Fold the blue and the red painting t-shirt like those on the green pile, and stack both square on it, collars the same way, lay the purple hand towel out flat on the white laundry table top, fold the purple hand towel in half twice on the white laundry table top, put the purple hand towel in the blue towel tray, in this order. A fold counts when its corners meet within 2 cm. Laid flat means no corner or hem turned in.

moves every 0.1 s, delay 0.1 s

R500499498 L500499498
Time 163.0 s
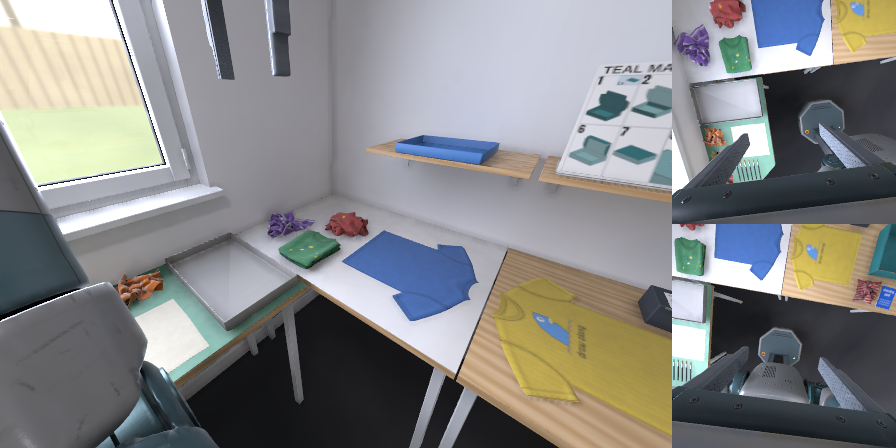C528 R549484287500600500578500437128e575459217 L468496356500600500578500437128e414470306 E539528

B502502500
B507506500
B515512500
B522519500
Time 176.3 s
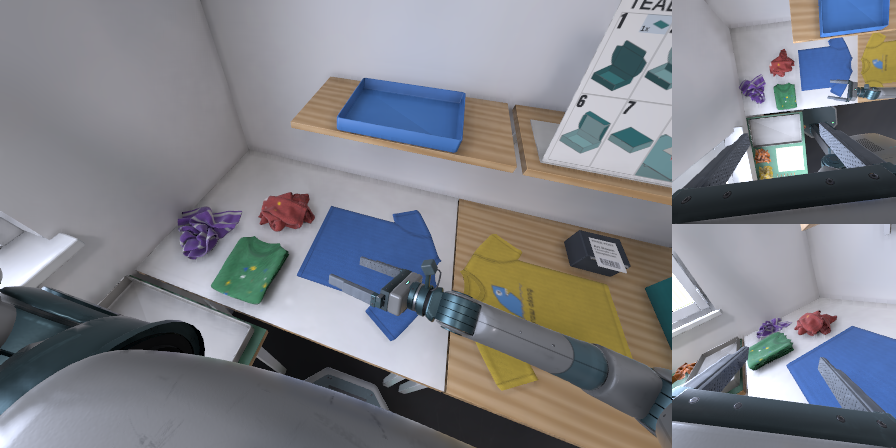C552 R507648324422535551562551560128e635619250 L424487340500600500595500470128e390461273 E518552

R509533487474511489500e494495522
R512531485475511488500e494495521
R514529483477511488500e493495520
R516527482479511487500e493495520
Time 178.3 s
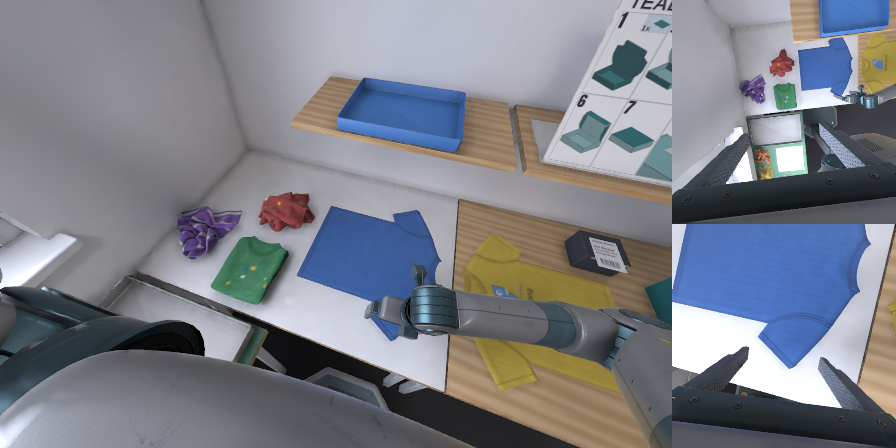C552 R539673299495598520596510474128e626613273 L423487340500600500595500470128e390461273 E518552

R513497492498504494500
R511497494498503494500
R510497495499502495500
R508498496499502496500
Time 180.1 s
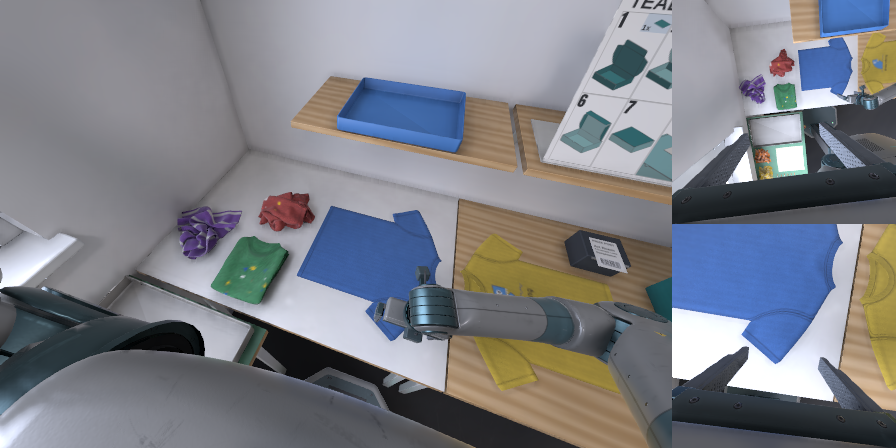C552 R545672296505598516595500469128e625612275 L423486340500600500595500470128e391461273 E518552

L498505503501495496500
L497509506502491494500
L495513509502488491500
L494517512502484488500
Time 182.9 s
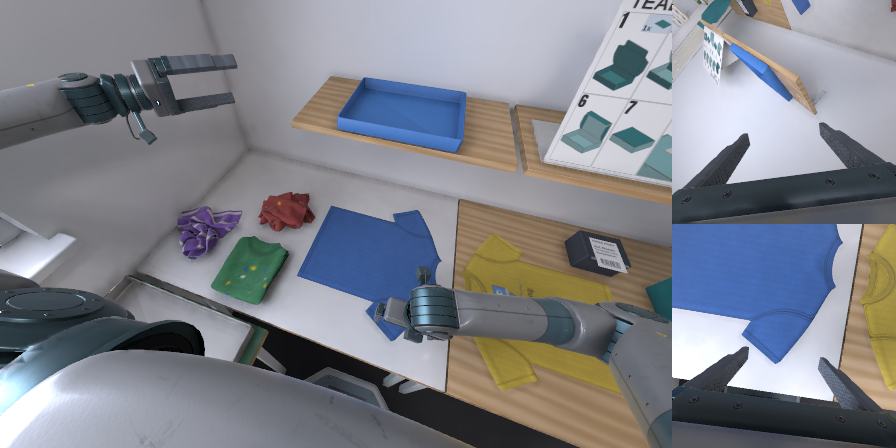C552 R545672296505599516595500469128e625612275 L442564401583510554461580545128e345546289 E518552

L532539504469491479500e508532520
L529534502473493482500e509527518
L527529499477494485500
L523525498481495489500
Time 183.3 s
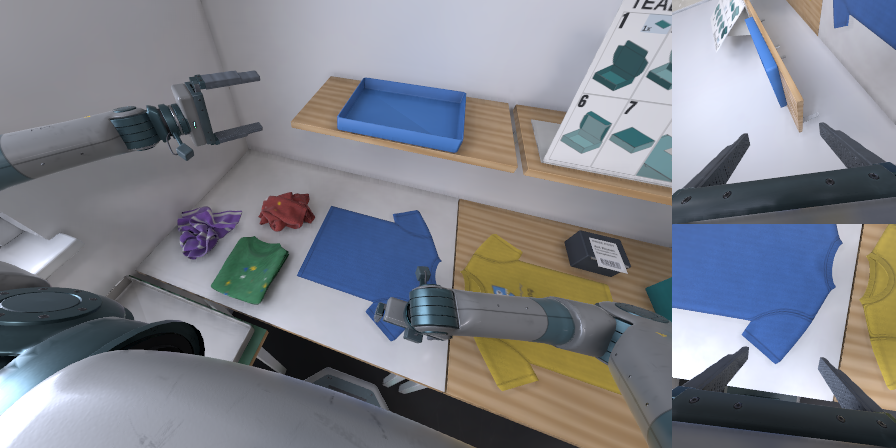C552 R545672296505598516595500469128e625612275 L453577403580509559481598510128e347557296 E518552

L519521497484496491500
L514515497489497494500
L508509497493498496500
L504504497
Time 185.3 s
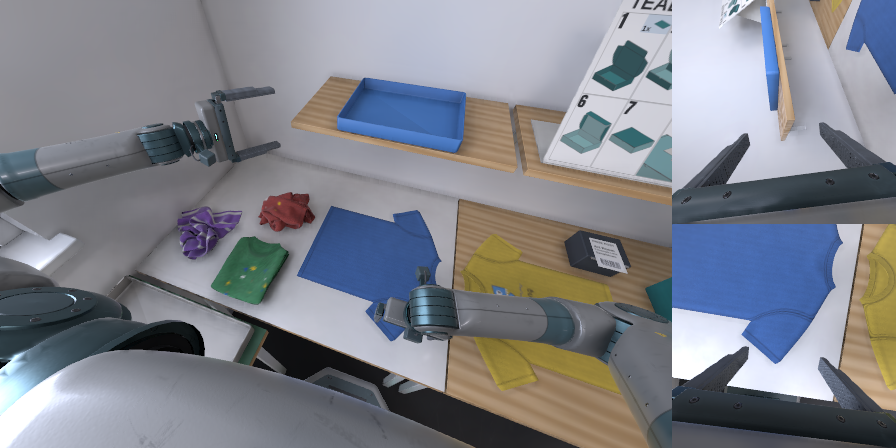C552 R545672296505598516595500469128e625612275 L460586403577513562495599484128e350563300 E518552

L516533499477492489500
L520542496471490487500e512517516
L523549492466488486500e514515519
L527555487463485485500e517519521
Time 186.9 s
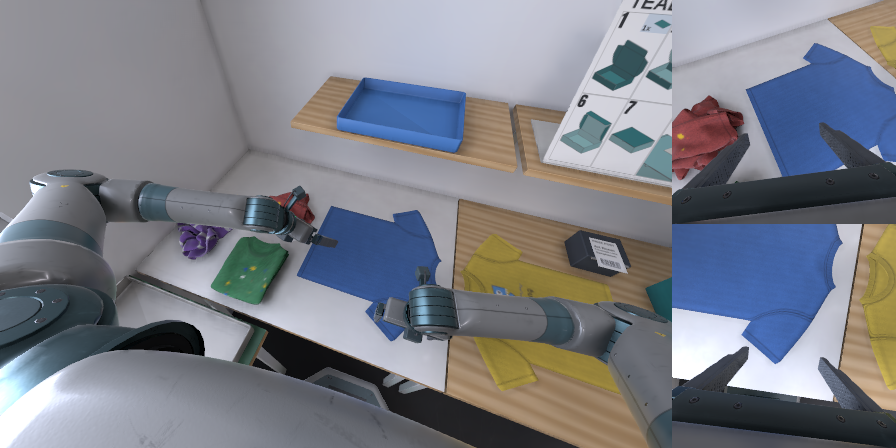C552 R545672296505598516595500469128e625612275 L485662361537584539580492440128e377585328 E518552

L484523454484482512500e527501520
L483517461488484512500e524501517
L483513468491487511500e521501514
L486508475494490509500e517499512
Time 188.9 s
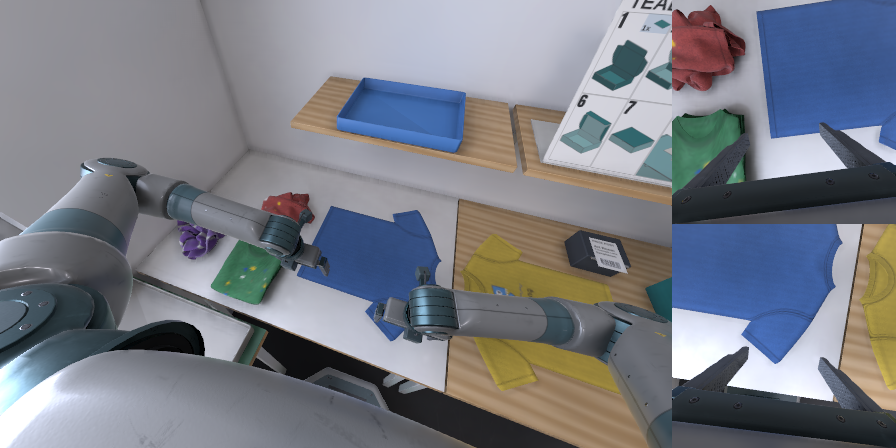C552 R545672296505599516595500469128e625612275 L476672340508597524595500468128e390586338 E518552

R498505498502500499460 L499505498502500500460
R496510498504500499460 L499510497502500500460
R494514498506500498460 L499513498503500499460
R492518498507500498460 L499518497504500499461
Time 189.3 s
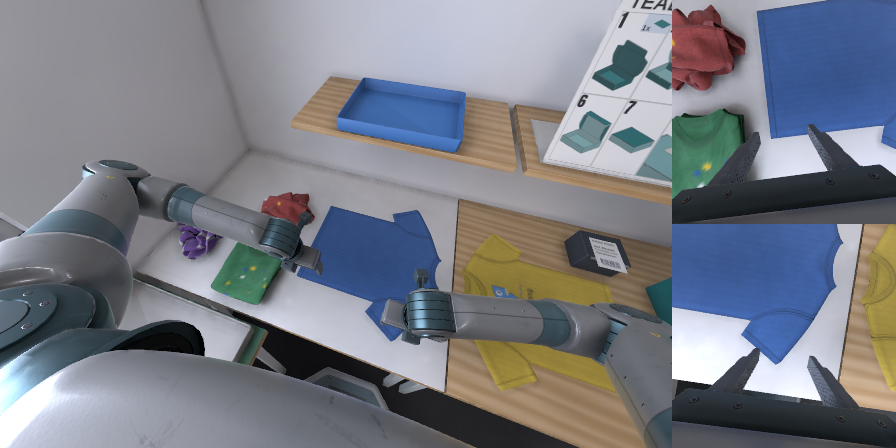C552 R544673296506598518595500469087e624614274 L476673340508596526595500469074e390587337 E518552

R491520498508500497476e487515497 L498520497504500499500
R492519498508500497500e487514497 L498520497504500499500
R492517498508500497500e488514497 L498518497504500499500
R494514498506500498500e491511497 L499514497503500499500
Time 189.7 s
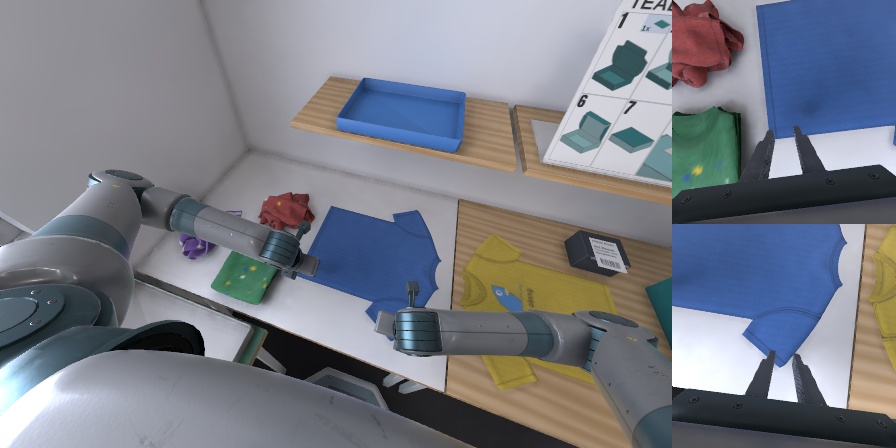C552 R541680295509596526595500469032e619619273 L476680340509595530595500469035e390592335 E518552

R496510498505500499500 L499510498503500499500
R497505499 L500506499
R499502499
hold
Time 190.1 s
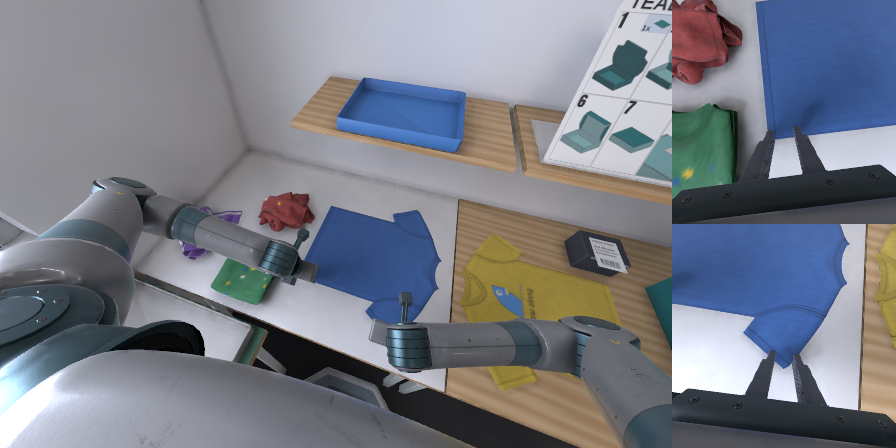C552 R540684295511594532595500468032e617622272 L475684339510594533595500469035e389595333 E518552

hold
hold
R500501499 L500500499
R500502499 L500501499
R500504499 L500503499500500499500
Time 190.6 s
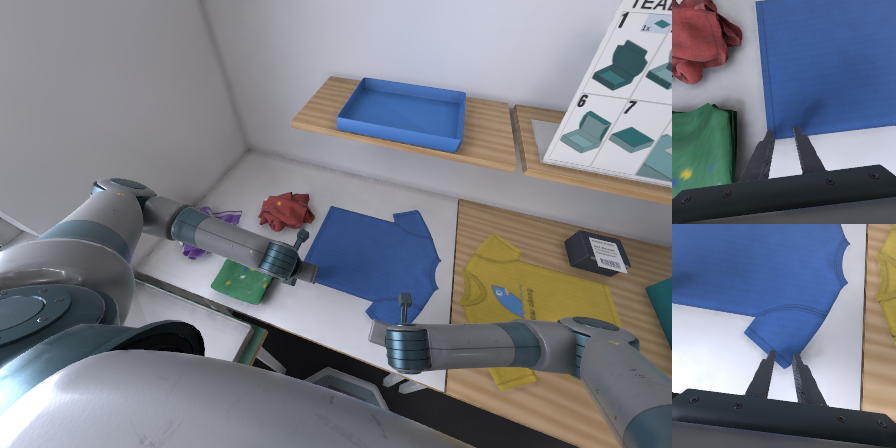C552 R539684295511594533595500469032e617622272 L475685339510594533595500469035e389595333 E518552

R500504499 L501503499
R501504499 L501504499
R501504499 L501503498
R501504499 L500504498
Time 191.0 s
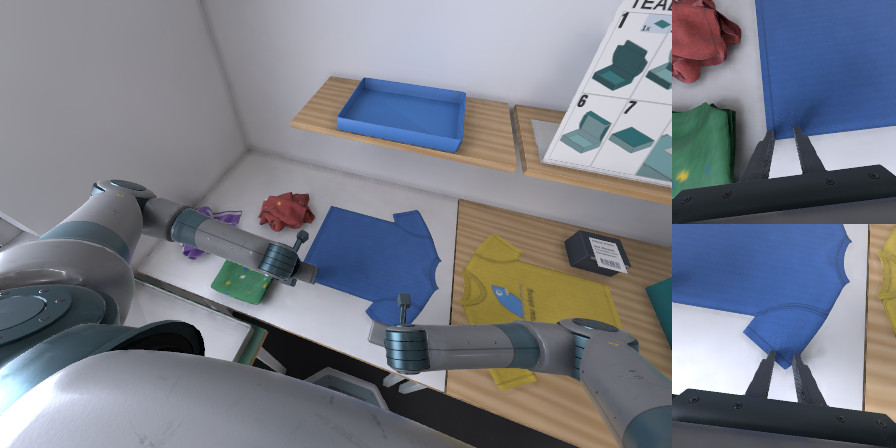C552 R539686295511594533595500469032e617623271 L475686339511594533595500469035e389595333 E518552

R500504499 L500504499
R500503498 L500504499
R500503498 L500503499e503499503
R500504498 L500503499e503499503
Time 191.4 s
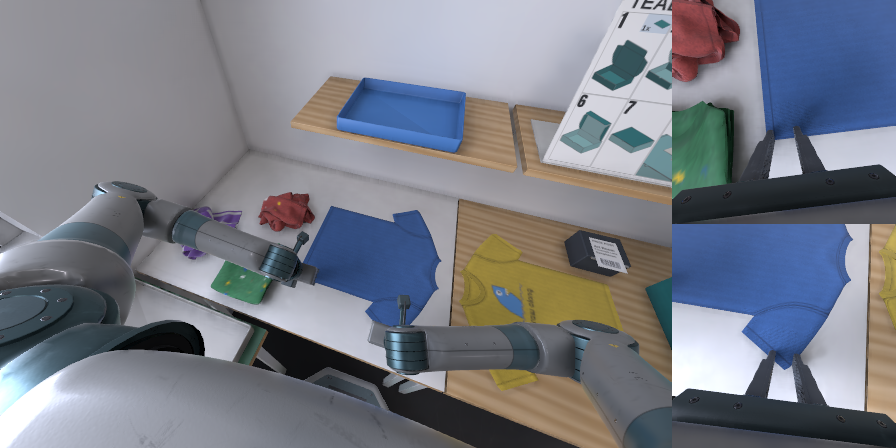C552 R539687295511594533595500468032e617623271 L475687339511594533595499469035e389596332 E518552

R500499499 L500499499e500500500
hold
hold
hold
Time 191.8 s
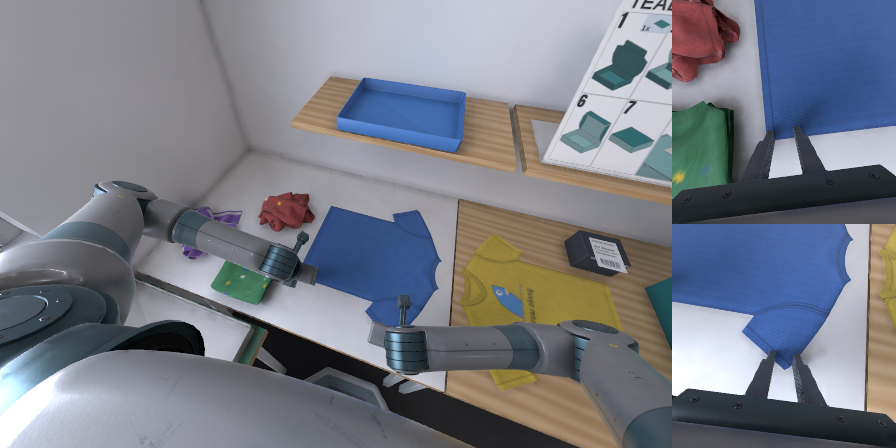C552 R539687295511594533595500469032e617623271 L475687339511594533595499469035e389596332 E518552

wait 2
R501498500 L500497500500500501500
R501496501 L501496502
R502496504 L502496505
R503497507 L503497507
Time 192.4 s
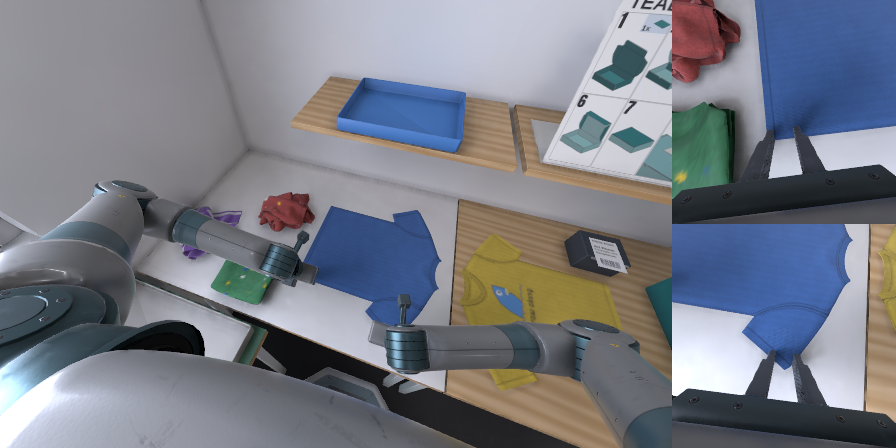C552 R540687296511594533595500469032e617623271 L475687340511594533595500469035e389596333 E518552

R503500506 L503500505
R502502503 L502502503
hold
R500501499
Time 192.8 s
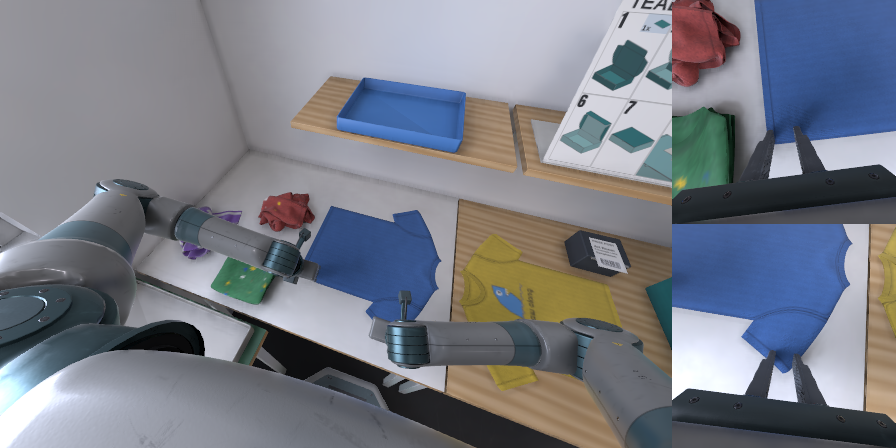C552 R540687297511594533595500469032e617622271 L476687341511594533595500469035e390596333 E518552

hold
L500500499
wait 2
R500500499
R500501499 L500501499
R500502499
L500502499
hold
R501502499
R501502499500500500495 L500502499499500500494
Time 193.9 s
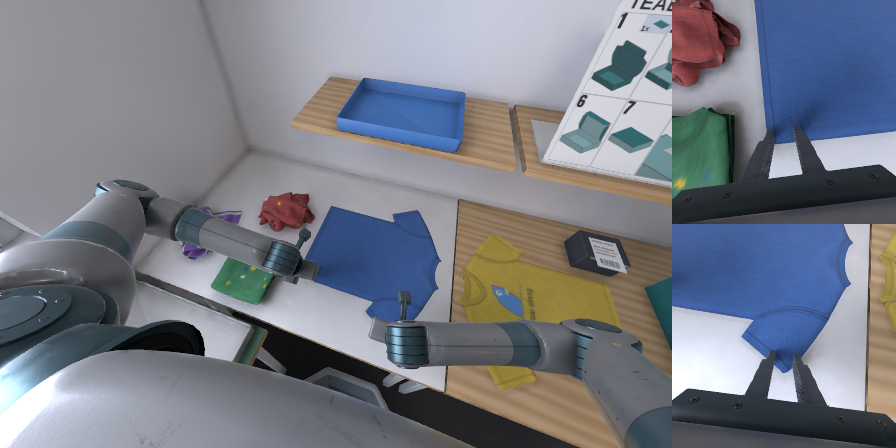C552 R540687298511594533595500469032e617623271 L476687342511594533595500469035e390596333 E518552

hold
hold
hold
hold
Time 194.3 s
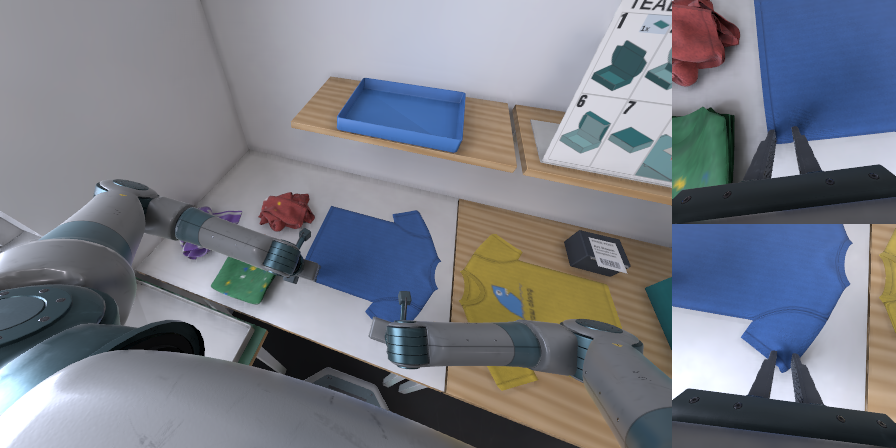C552 R540687298510594533595500469027e617623271 L476687342511594532595500469029e390596333 E518552

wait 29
L500503499
hold
R501503499 L500502499
hold
R501502499
hold
hold
hold
hold
hold
hold
hold
hold
hold
hold
hold
R501503499499500499495 L500502499500500500494
hold
R501502499
R501502499500500500497
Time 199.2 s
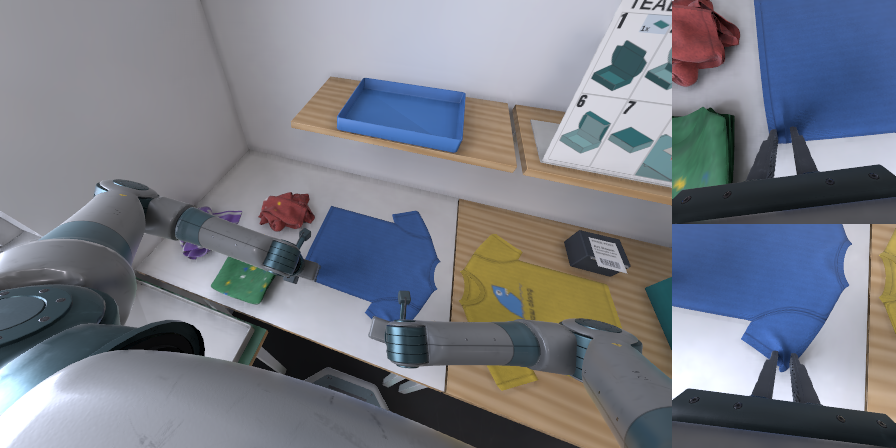C552 R540687298511594532595500469022e617623271 L476687342511594532595500469024e390596334 E518552

hold
hold
R501502499500500500497 L500502499500500500494
hold
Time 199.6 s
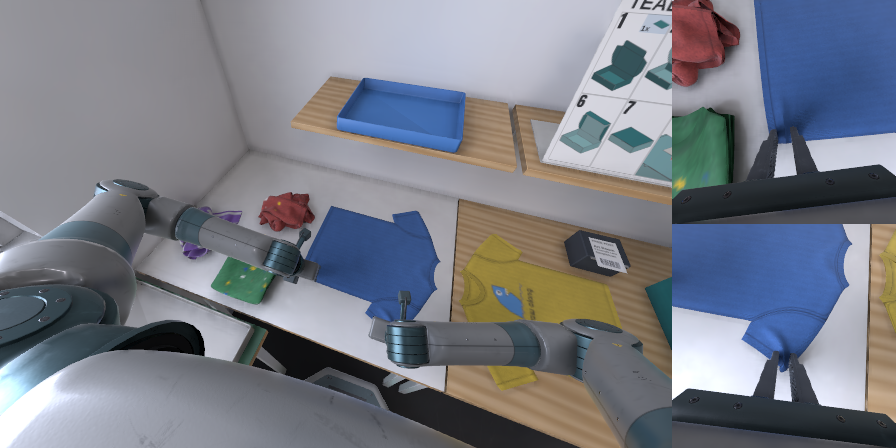C552 R540687298511594533595500469016e617623271 L476687342511594532595500469020e390596333 E518552

hold
hold
R501503499
hold
R501502499
L500503499
hold
L500502499
R501503499
hold
R501502499
hold
hold
hold
R501503499
hold
R501502499
hold
hold
hold
hold
R501503499
hold
R501502499
hold
hold
L500503499
R501503499
L500502499
R501502499
hold
hold
R501503499
hold
R501502499
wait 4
R501503499
hold
R501502499
hold
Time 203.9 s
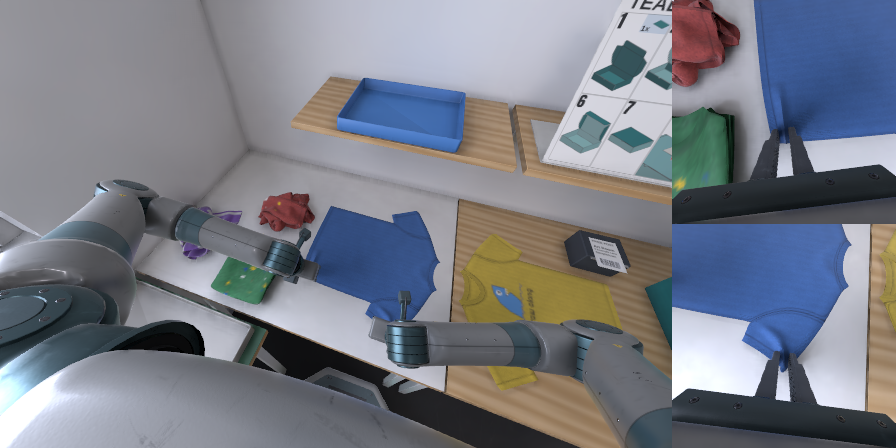C552 R540687298510594533595500469016e617623271 L476687342511594532595500468018e390596333 E518552

L500503499
R501503499
L500502499
R501502499
hold
R501502499500500499495 L500502499500500500494
hold
R501503499
R501503499500500500497
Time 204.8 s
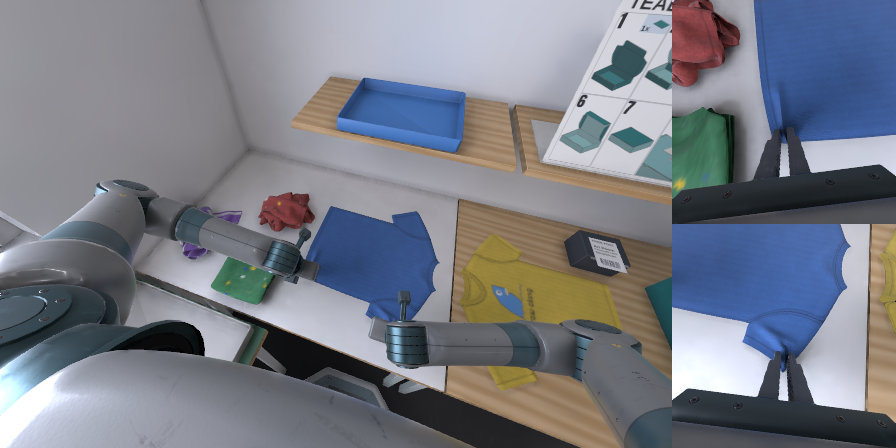C552 R540687298511594533595500469012e617623271 L476687342511594532595500468012e390596333 E518552

hold
R501502499499500500503
R501502499499500500497 L500503499500500500496
R501502499500500500497
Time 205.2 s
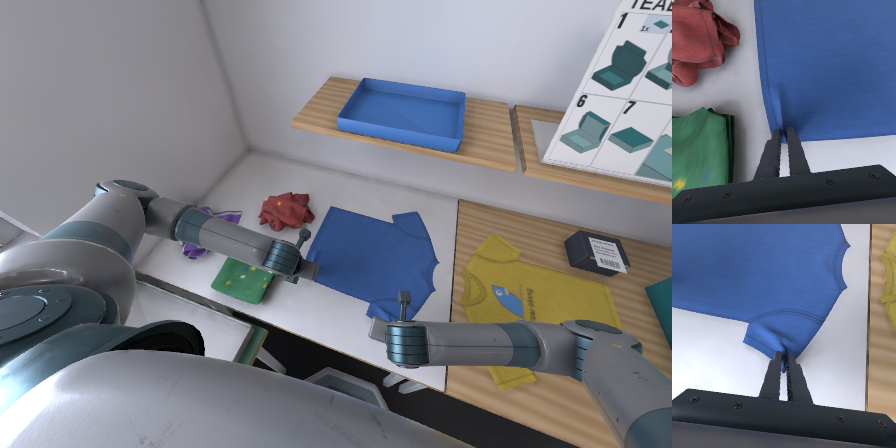C552 R540687298511594533595500469010e617623271 L476687342511594533595500468012e390596333 E518552

L500502499
R501502498500500500503
R501503499500500499495 L499502499500500500495
hold
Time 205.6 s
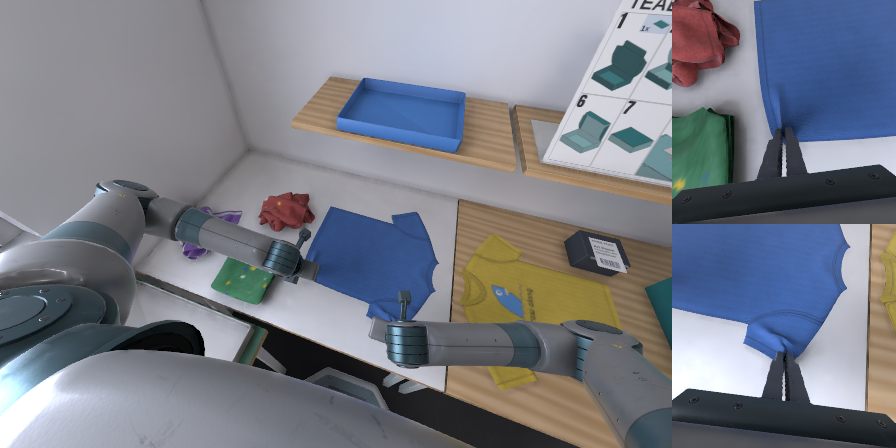C552 R540687298511594533595500469005e617623271 L476687342511594533595500468003e390596333 E518552

hold
R501502498
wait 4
L500503499
hold
hold
hold
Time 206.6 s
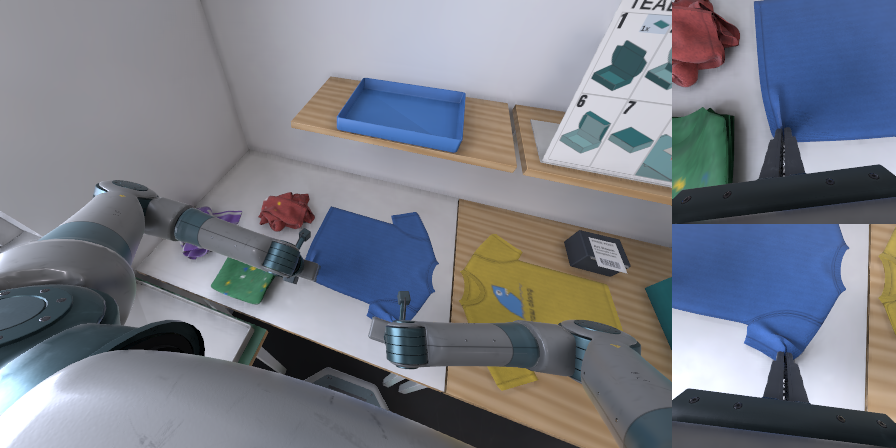C552 R540687298511594533595500468003e617623271 L476687342511594533595500468003e390596333 E518552

R501498499499500500500 L499501499496500502500
R501494499 L499498499493500503500
R501490501 L499496499491500504500
R501487501499500501500 L500493500491500503500
R501486502498500501500 L501492500491500503500
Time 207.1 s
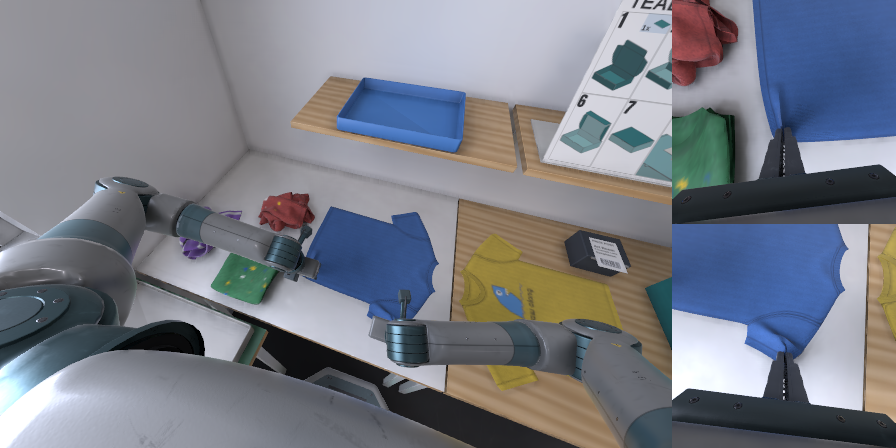C552 R540686298511594532595499468003e617623271 L476687342509596527595500468003e391594334 E518552

R502485504 L501491501491500503500
R503484506498500501500 L502491501490500504500
R504483508497500501500 L502491502490500504500
R505483510497500501500e507484511 L502490503490500504500
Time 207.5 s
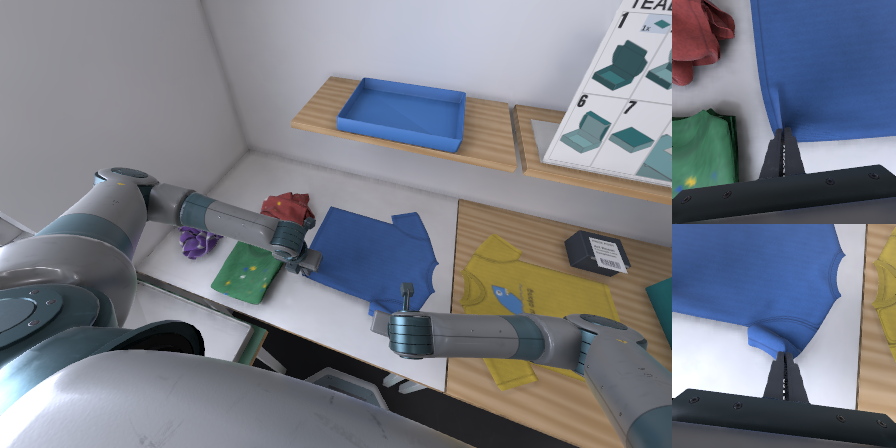C552 R541681299510595530595500469003e618621273 L476684342505598517595500468003e392591337 E518552

R506483512496500501500 L502490504491500503500
R507482516496500501500 L503490505491500503500
R508482519495500501500 L503490506491499503500
R509482523495500502500 L503491508490499503500
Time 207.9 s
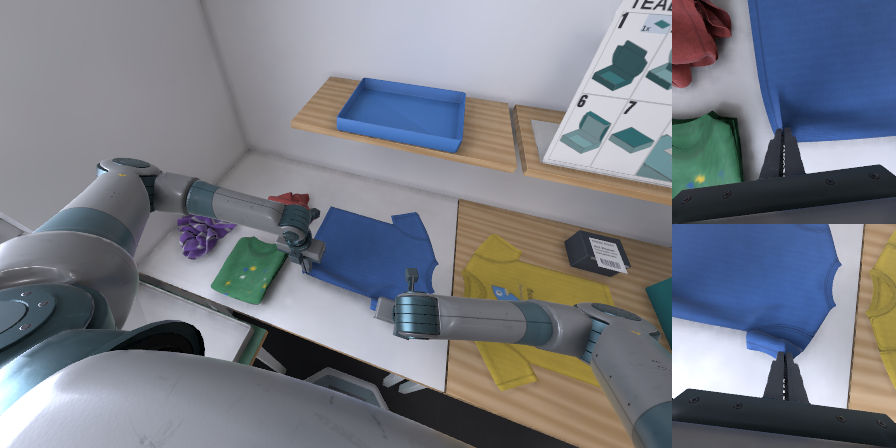C552 R542676303509596526595500469003e620615276 L477682343502600506595500468003e395587340 E518552

R510484526495500502500 L504491509490500503500e514490511
R512486529495500503500 L504492510491500504500e516490512
R513488531494500502500 L505493510491500504500
R514490534494500503500 L505494512491500504500
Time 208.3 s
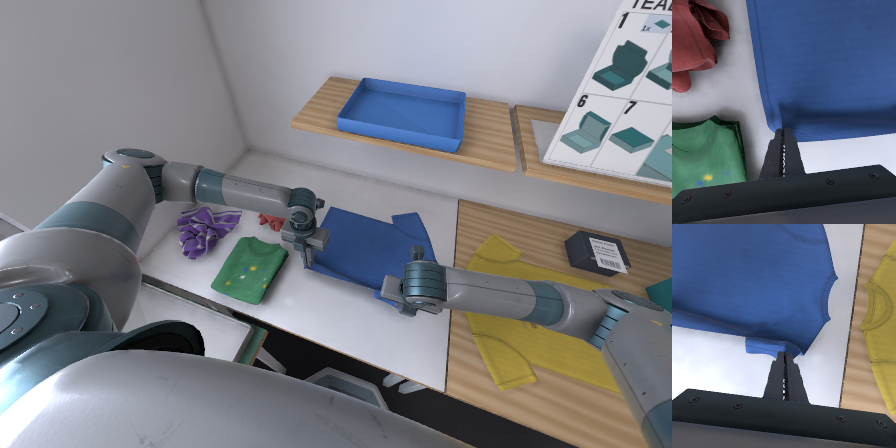C552 R546670312507598520595500468003e623609280 L478679347498600494595500468003e399584344 E518552

R513492534494500503500 L505495512491500503500
R510495524 L504496509
R505497513498500501500
hold
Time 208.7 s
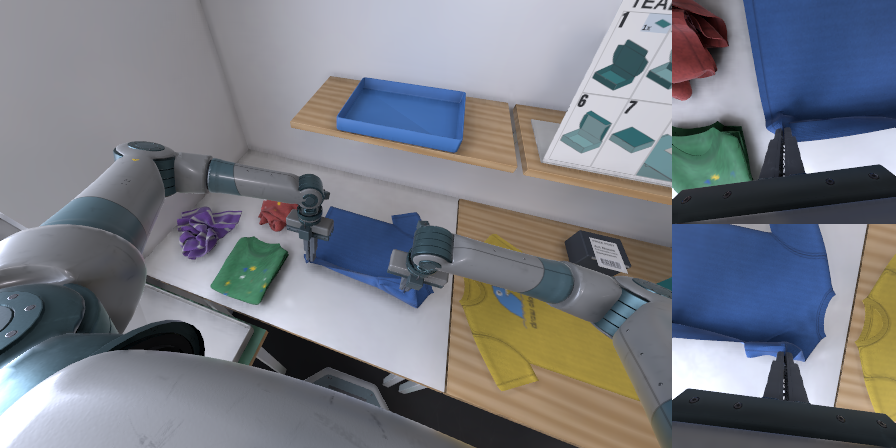C552 R549667323504599513595500469003e625603282 L479677351494599484595500468003e404582346 E518552

R500499499
hold
hold
hold
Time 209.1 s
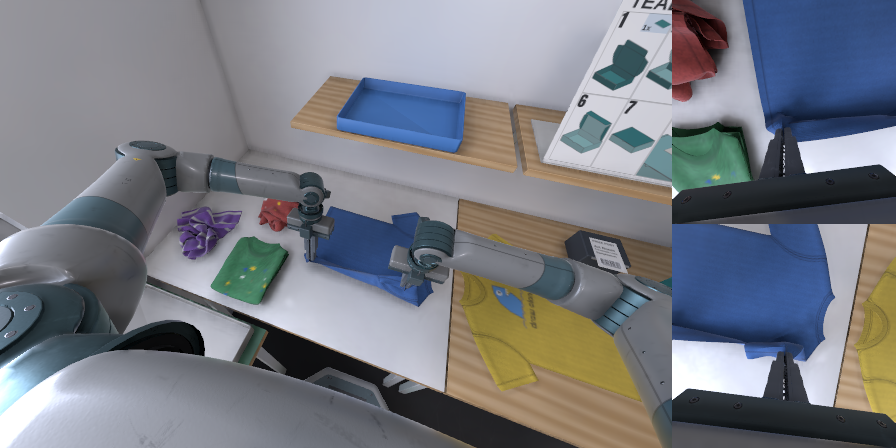C552 R550667324504599513595500469003e625603283 L479677351494598484595500468003e405582347 E518552

hold
R504498511497500500500e500493506 L501498503497500501500
R509498523495500501500e499488510 L503497508494500502500
R512500533493500502500e497486513 L505497512491500503500
R513504535492500503500 L505500513490499503500
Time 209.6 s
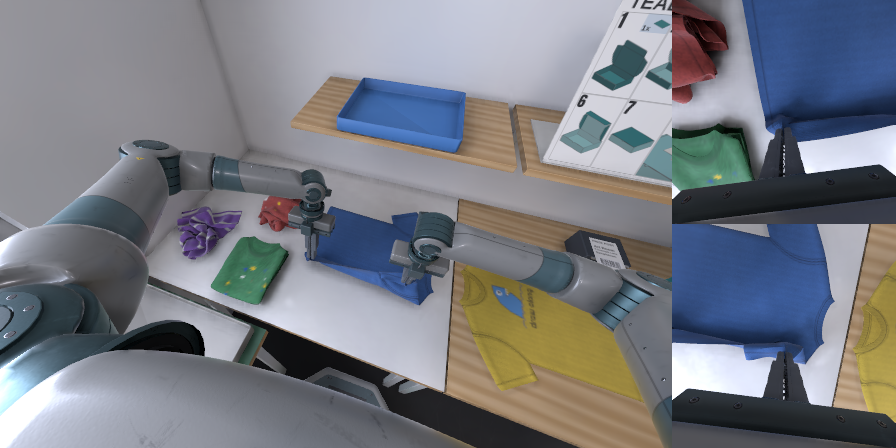C552 R552667329504600509595499469003e625601284 L480677353493598480595500468003e406582348 E518552

R513508532491500504500 L505502511491500503500
R511509529491500504500 L504503510491500503500
R510511526490500504500 L503504508491500503500
R509513523490500503500 L503505508491500503500
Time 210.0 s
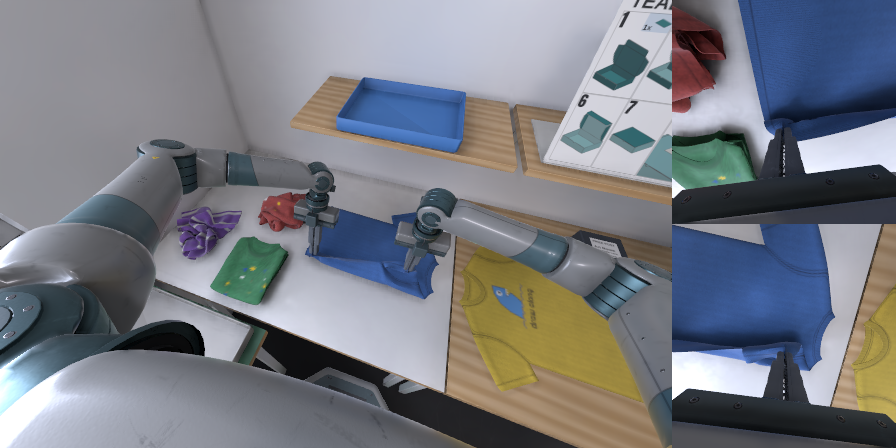C552 R556670339500600497595500469003e623598288 L481678357490594468595500468003e413583349 E518552

R508514520490500503500 L503506507491500503500
R507515517490500504500 L503506506492500504500
R506514513489500504500 L502506504492500504500
R505514511488501504500 L502506503491500504500
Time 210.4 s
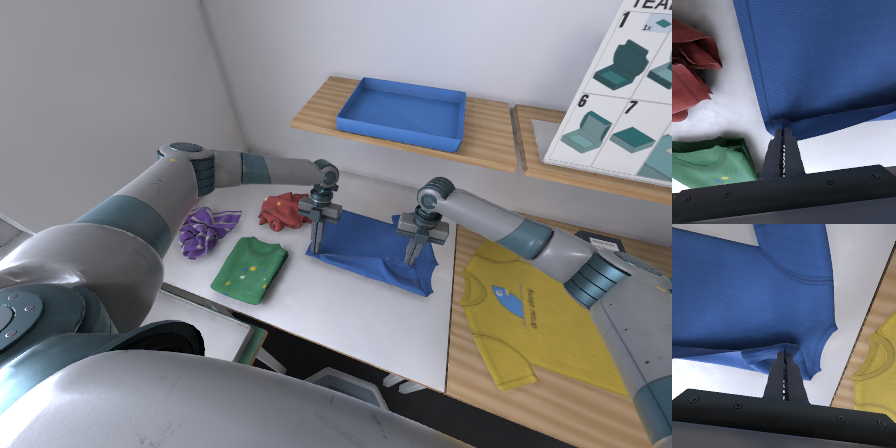C552 R558675346495599485595500469003e617598292 L482680359486590458595500469003e420586350 E518552

R504514508488500504500 L501506503491500503500
R503513507487500504500 L501505502491500503500
R503512505487500504500 L500505502491500503500
R502511503487500504500 L500504500491500504500
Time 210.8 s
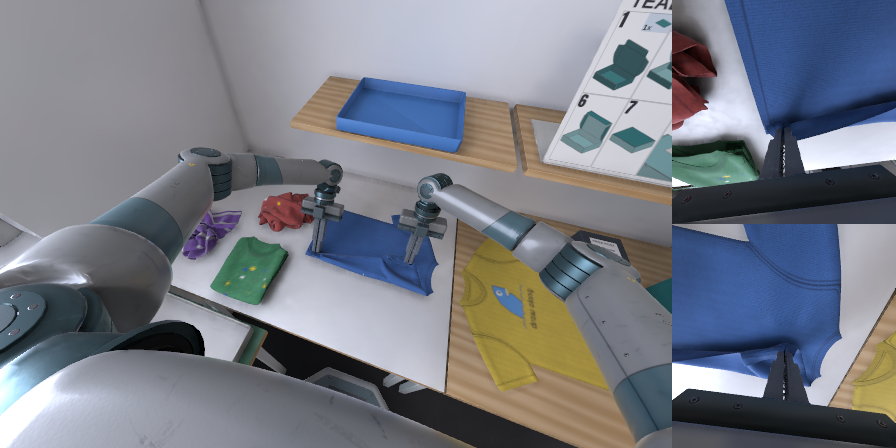C552 R559680349490595470595500469003e609599297 L483682360483584449595500469003e429589351 E518552

R501511502486500504500 L501504500491500504500
R501510501487500504500 L501504499492501503500
R500506500490500503500 L500502499494501502500
hold
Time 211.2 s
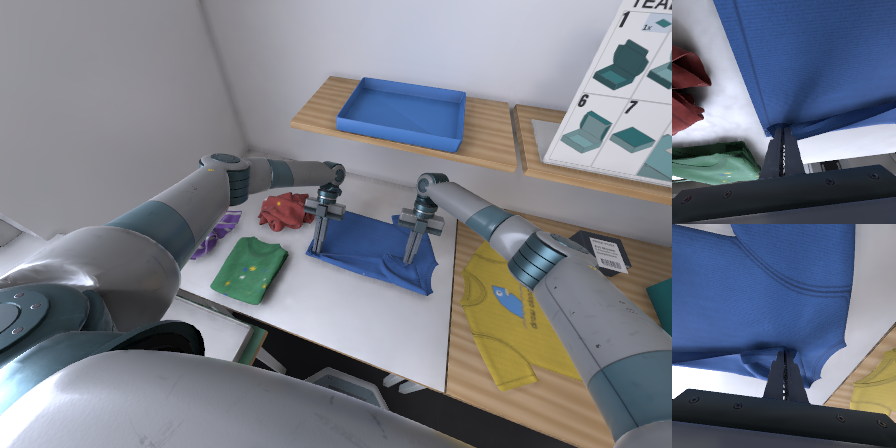C552 R560684351485588455595500468003e597600302 L483684361480578440595500469003e438593350 E518552

hold
hold
hold
L500500499
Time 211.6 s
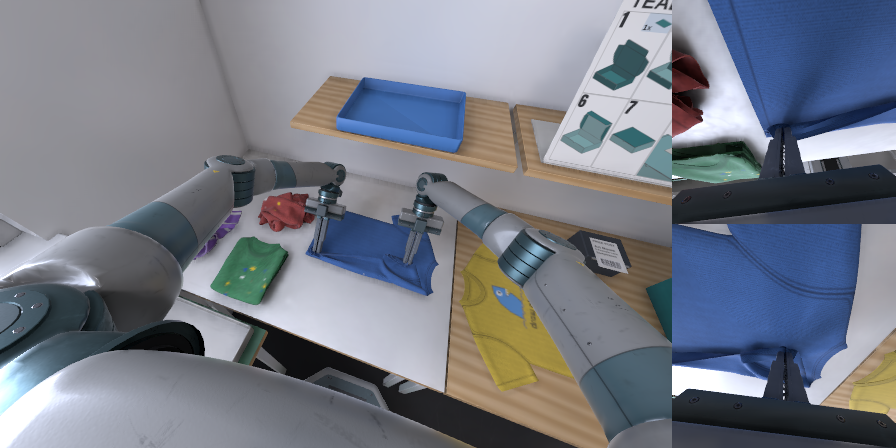C552 R560684351485587452595500469003e593600305 L483684361480576439595500468003e440594350 E518552

hold
hold
R499493495 L499495497
R498488492 L498491495
R497484487 L497489492e493493503
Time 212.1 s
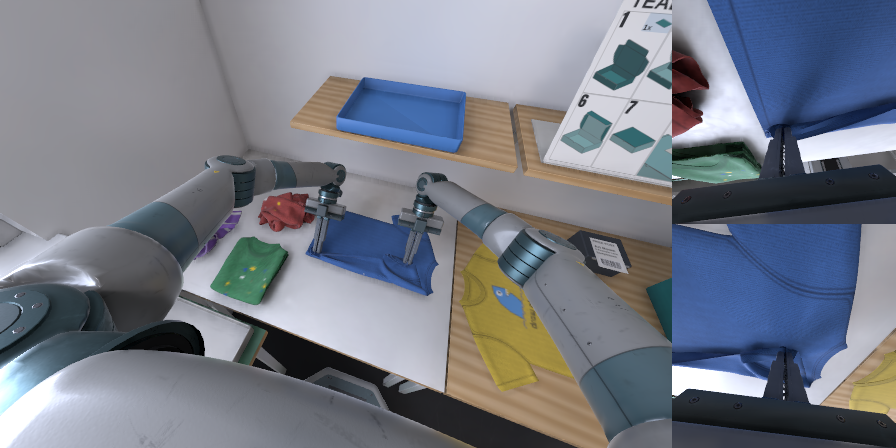C552 R559684351485586452595499468003e593600304 L483684361480576439595500468003e440594350 E518552

R496484484 L497489489
R495488483 L497492488
R496494484 L496496488
R497502489e503501498 L497501489
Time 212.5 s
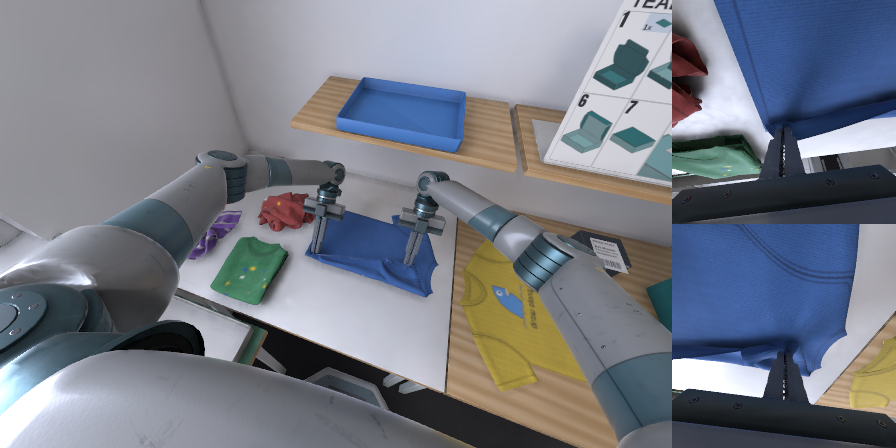C552 R558679346485587453595499469003e600600301 L482681358479577439595500468003e436591351 E518552

R499509494 L498504492
R500512499 L499505495
R501512501 L499506498
R501508501
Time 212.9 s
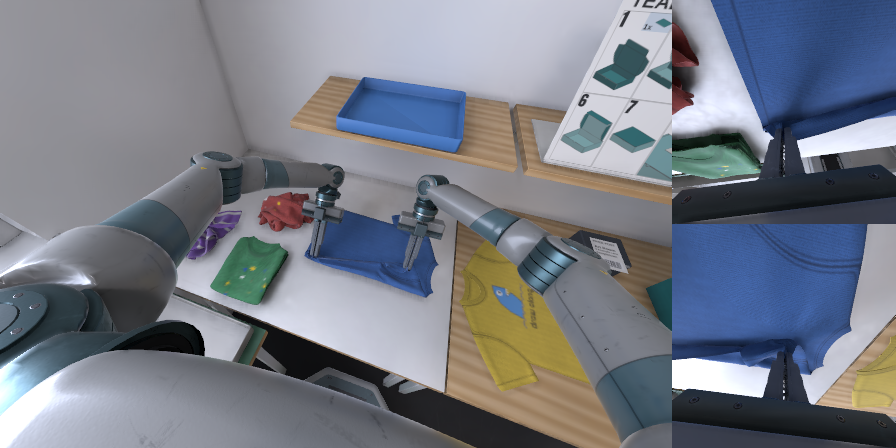C552 R558681344485586452595500468003e601601301 L481682356480576439595500468003e434592351 E518552

hold
hold
hold
L500499499
R501499499500500500510 L500499499500500500510
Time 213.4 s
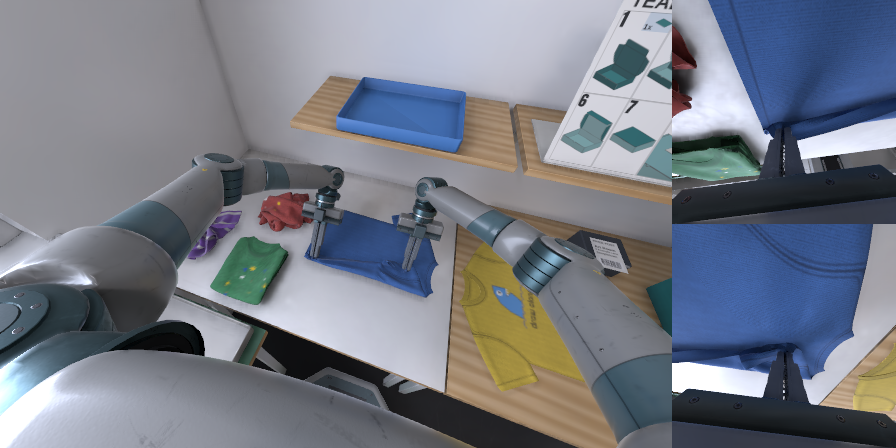C552 R558683345485586452595500468003e600602301 L481683356480576439595500468003e434592350 E518552

R501499499500500500509 L500499499500500500509
hold
hold
hold
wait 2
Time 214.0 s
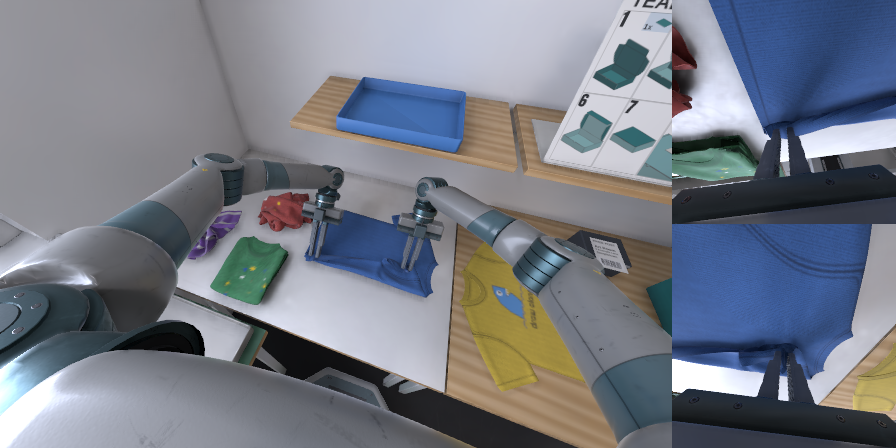C552 R558683345485586452595500469012e600602301 L481683356480576439595500468012e434592350 E518552

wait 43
R500499499500500500510 L500499499500500500512
L501499500
R500499501500500500508 L501499502500500500509
R501499504 L502499504
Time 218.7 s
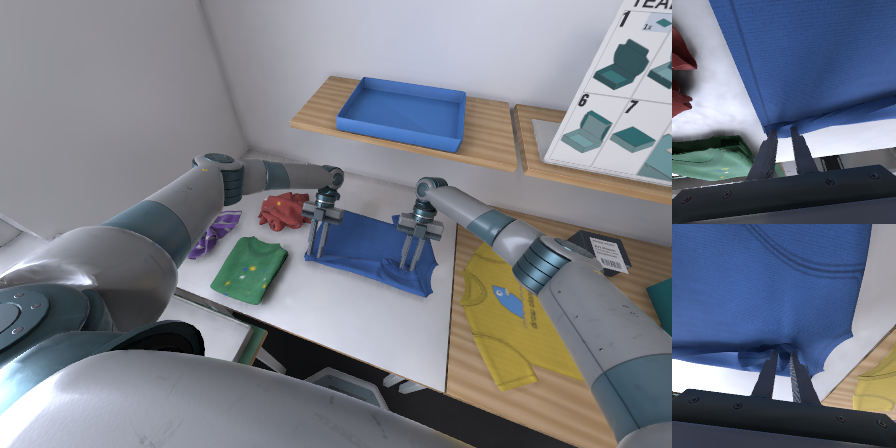C552 R558683345485586452595499468022e600601301 L481683356480576439595500468024e434593350 E518552

R503499508 L503499507
R505499513 L505499513
R507499519503500499500 L508499519503500499500
R509499525508500498500 L509499525508499498500
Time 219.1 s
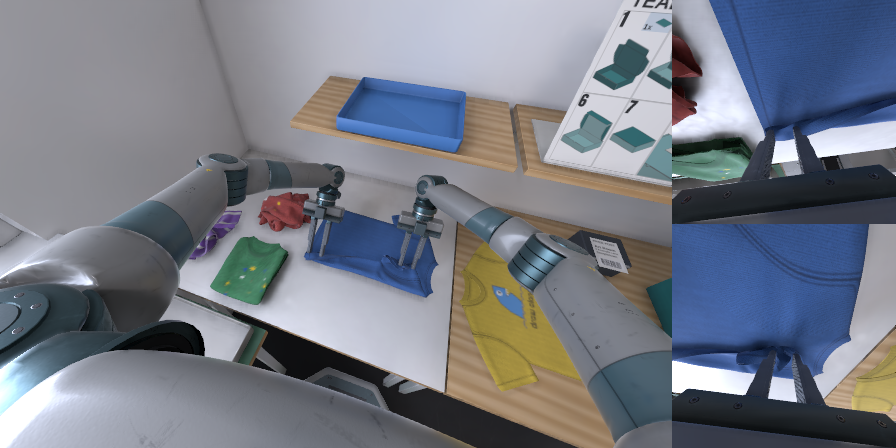C552 R559683348484586452595500468030e597601303 L482683358480576438595500468034e437593350 E518552

R510498528514500496500 L510497528513499496500
R511496529519500494500 L510494528516500495500e492484505
R511493527522500493500 L509491525518500494500e484481506
R509490525523500492500 L508486523520500494500
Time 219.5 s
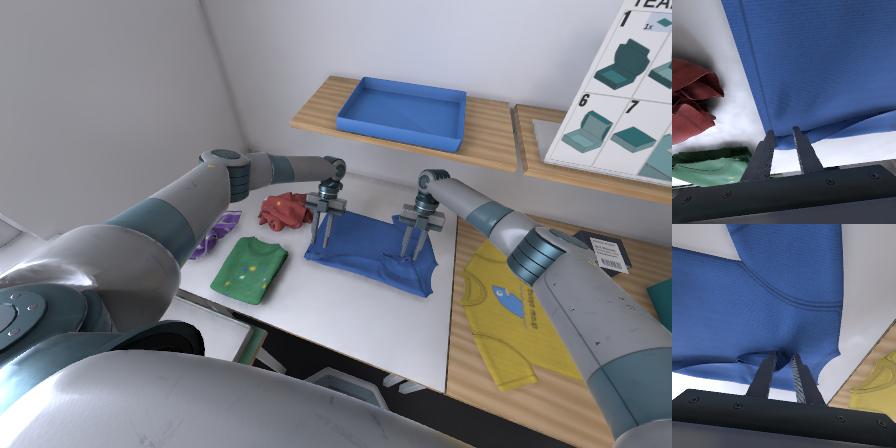C552 R562683356488592463595500468030e598598303 L485683367483583447595500469034e438590351 E518552

R507489520520500493500 L506485518519500494500
R504491512513500496500 L504488511513500495500
hold
hold
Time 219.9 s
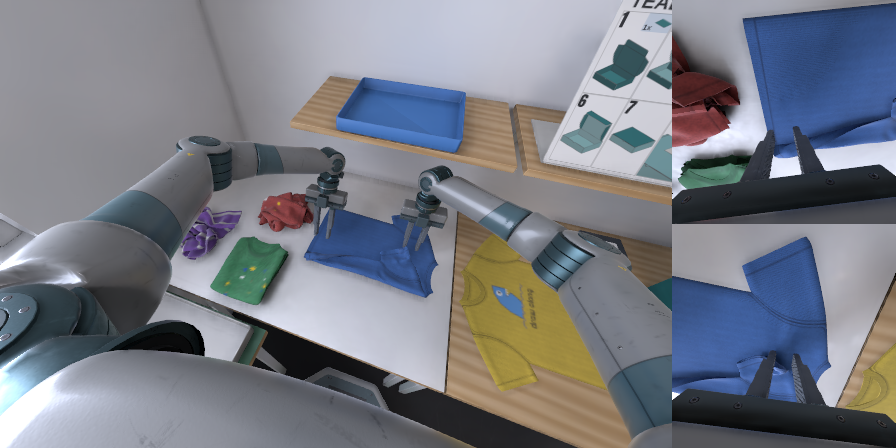C552 R564681364496599485595499469030e606596300 L487679374488593466595501469034e429583353 E518552

R501499500501500500500
hold
hold
hold
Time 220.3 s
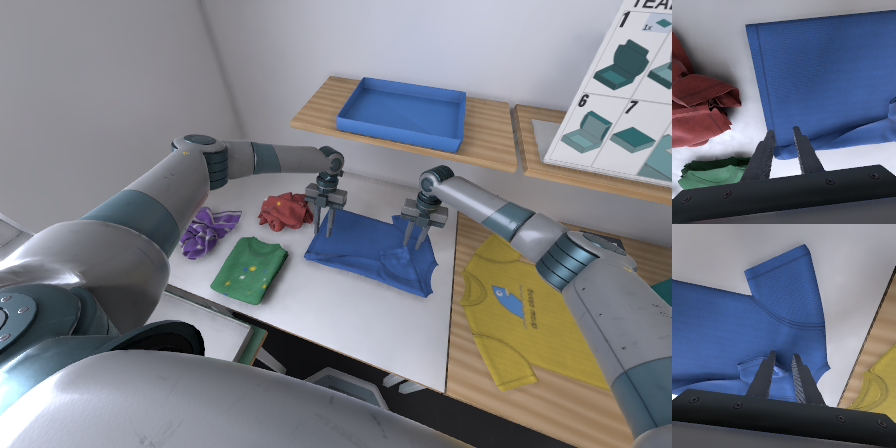C552 R564680365496599487595500469030e607596300 L487678375490594467595500469034e428583353 E518552

hold
L505498494502500500466
L510498488505500500500
L516497481508501500500
